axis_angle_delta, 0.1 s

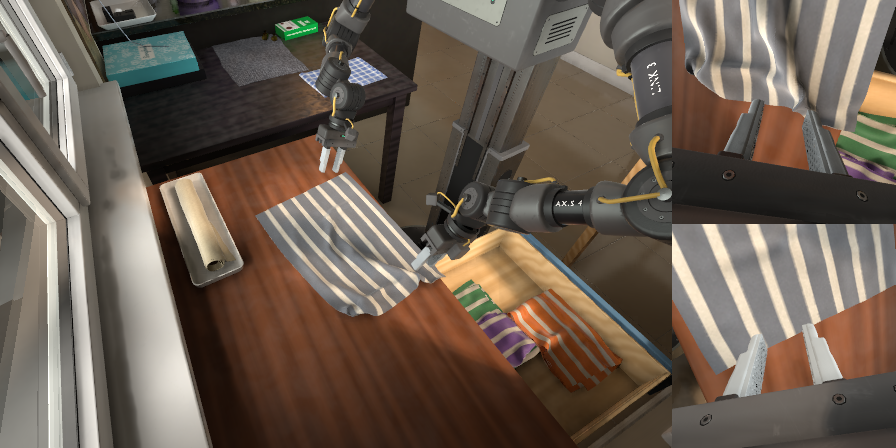R 379 -140 879, 39 16 -91, 92 -5 38, 36. L 361 273 889, 37 -18 -91, -92 4 -38, 39. Camera 783 602 1606, -32 -57 -76, -86 51 -1

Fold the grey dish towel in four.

right position: 1.9 0.3 0.1; rotation: 0.09 0.99 0.04 5.3; gripper: 4.0
left position: 1.2 -0.1 0.4; rotation: 0.13 0.99 0.00 5.4; gripper: 4.2
